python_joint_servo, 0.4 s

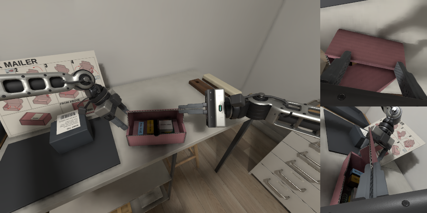R joints 68 62 -83 110 -19 33 38, 429 -73 961, 14 98 -16, 63 4 78, 2. L joints 95 46 -108 91 -62 54 -53, 491 137 855, 3 -50 -86, 100 6 0, 76. Torso joints 343. Base. Head 0 40. Camera 125 -1 1226, 77 -1 -64, -1 -100 0
right.servo_j([1.187, 1.084, -1.444, 1.923, -0.334, 0.577, 0.669])
right.gripper.move(0.002)
left.servo_j([1.653, 0.798, -1.892, 1.587, -1.085, 0.944, -0.924])
left.gripper.move(0.076)
torso.move(0.343)
base.move(0.000, 0.000, 0.000)
head.move(-0.007, 0.695)

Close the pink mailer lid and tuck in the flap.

right.servo_j([0.842, 1.069, -1.175, 1.938, -0.298, 0.552, 0.010])
right.gripper.move(0.000)
left.servo_j([1.651, 0.794, -1.896, 1.586, -1.090, 0.942, -0.922])
